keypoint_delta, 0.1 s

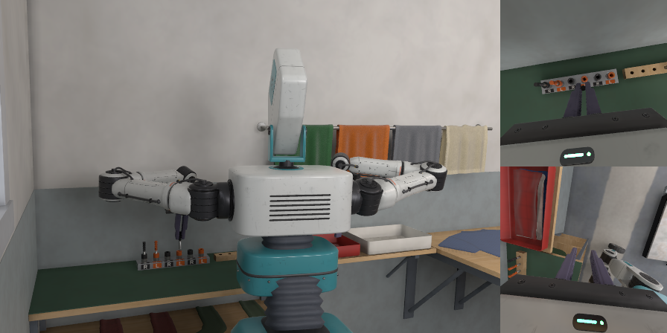R 314 438 1632, -2 99 14, 42 13 -90, 34. L -256 486 1707, -13 93 35, 94 0 34, 10. Base. Camera 609, 0 13 99, 100 -2 0

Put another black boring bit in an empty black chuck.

L483500495490500497508500504 B500500500
